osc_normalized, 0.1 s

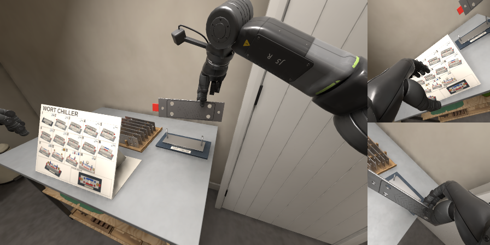R 604 -57 313, -10 9 -99, 99 -6 -10, 0, tips 15 41 124, 25 53 125, 6 53 125, -10 43 56, -22 41 51. L 388 392 304, 20 0 -98, -97 17 -20, 76, tips 15 -4 125, 21 -94 126, 4 -97 125, -12 -97 122, -28 -99 105. Base. Head 1 18. Camera 207 3 477, 85 1 -52, 1 -100 0

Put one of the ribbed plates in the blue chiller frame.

[0.014, 0.014, -0.047, 0.038, 0.057, -0.046, 1.00, 0.000, 0.000, 0.000, 0.000, 0.000, 0.000, 0.000, 0.000, 0.000, 0.000, 0.000, 0.000, 0.000, 0.000, 0.000, 0.025, -0.138, -0.030, 0.007, -0.072, -0.054, -0.75, 0.000, 0.000, 0.000, 0.000, 0.000, 0.000, 0.000, 0.000, 0.000, 0.000, 0.000, 0.000, 0.000, 0.000, 0.000, 0.000, 0.000, 0.000, 0.000, 0.000]
